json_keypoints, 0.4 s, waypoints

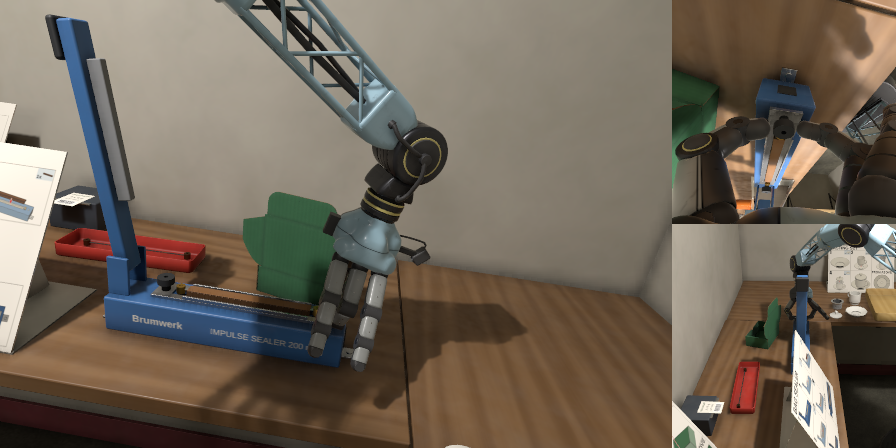R 745 -127 76, -13 24 -96, -89 -46 1, 32, tips 0 -29 157, 30 124 157, 0 26 160, -30 125 157. Camera 201 -344 437, 87 36 -34, 43 -90 12
{"arm": {"points": [760.0, -155.7, 191.8, 767.8, -115.4, 76.1, 721.5, -139.1, 76.4], "thumb": [0.0, -29.2, 157.4], "index": [30.3, 124.4, 156.9], "middle": [0.0, 26.1, 159.7], "ring": [-30.3, 125.0, 156.6]}}

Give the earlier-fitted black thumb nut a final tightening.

{"arm": {"points": [759.9, -155.7, 191.9, 756.5, -121.1, 76.2, 732.7, -133.3, 76.4], "thumb": [0.0, -24.6, 157.5], "index": [30.3, 124.2, 157.0], "middle": [0.0, 19.6, 158.8], "ring": [-30.3, 123.9, 157.6]}}
